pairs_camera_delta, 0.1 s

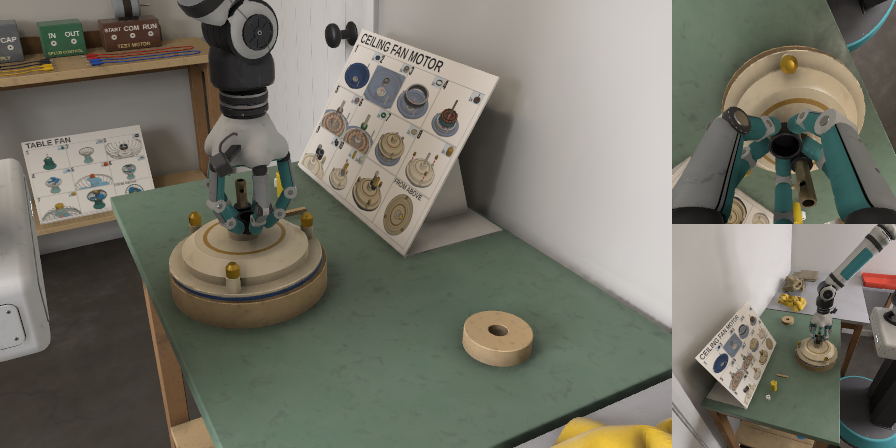R -115 -7 870, -1 89 46, -45 -42 79, 31, tips 0 -19 145, 19 -7 146, 15 21 145, -16 21 145, -21 -6 146. Base. Camera 511, -1 -89 -46

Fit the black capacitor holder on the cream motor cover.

position x=+0 y=+1 z=+0 rotation rx=+0.1 ry=+0.0 rz=-0.1 grip=-15 thumb thumb_x=+0 thumb_y=+2 thumb_z=-1 index index_x=-8 index_y=+3 index_z=-4 middle middle_x=-3 middle_y=-3 middle_z=-1 ring ring_x=+4 ring_y=-5 ring_z=-3 little little_x=+6 little_y=+2 little_z=-3
